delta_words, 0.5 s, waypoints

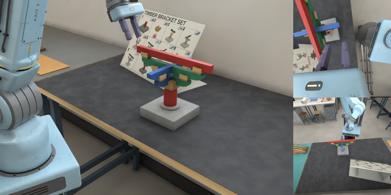R -50 233 885, 36 87 -33, -68 0 -74, 29. Base. Camera 1352, 0 45 90, 100 0 0

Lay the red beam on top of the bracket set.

done
